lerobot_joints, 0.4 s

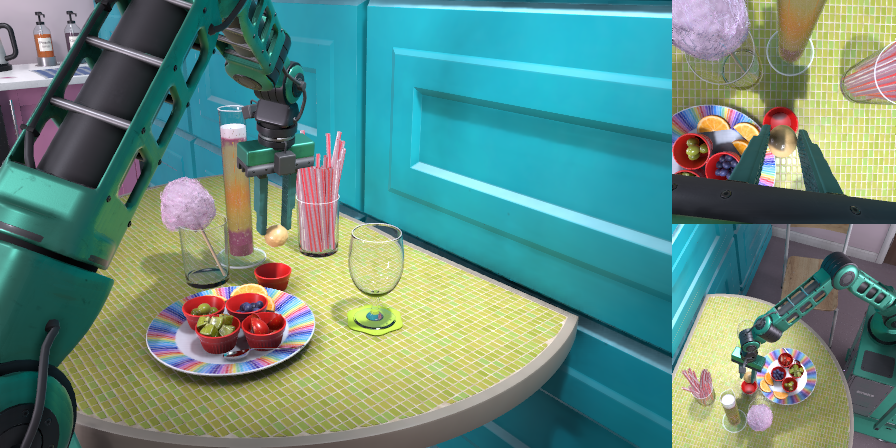R joints -23 38 27 87 16 49 125, 788 392 134, 2 17 -99, 100 -9 0, 39. Camera 274 -518 549, 54 75 -37, 81 -59 0
{"j1.pos": -22.5, "j2.pos": 37.9, "j3.pos": 26.7, "j4.pos": 86.5, "j5.pos": 16.0, "j6.pos": 49.5, "j7.pos": 124.8, "grip.pos": 30}

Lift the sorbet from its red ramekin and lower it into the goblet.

{"j1.pos": -19.0, "j2.pos": 32.6, "j3.pos": 25.8, "j4.pos": 82.6, "j5.pos": 12.1, "j6.pos": 60.0, "j7.pos": 115.6, "grip.pos": 28}
